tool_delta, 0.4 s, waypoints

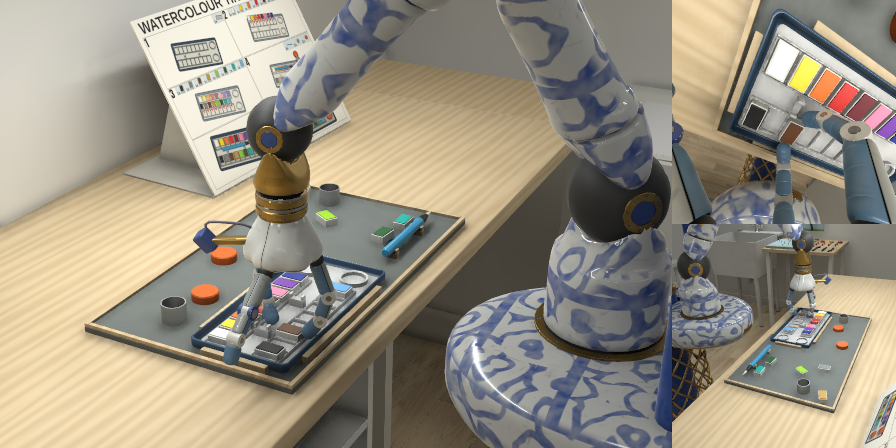R -61 681 1170, 0 100 0, 50 0 87, 98, tips 0 -112 126, 28 15 146, -24 13 148. Base. Camera 716, 0 42 91, 100 0 0

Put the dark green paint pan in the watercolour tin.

R500500493500500500502t500500500i500500500m498502498 B500500500
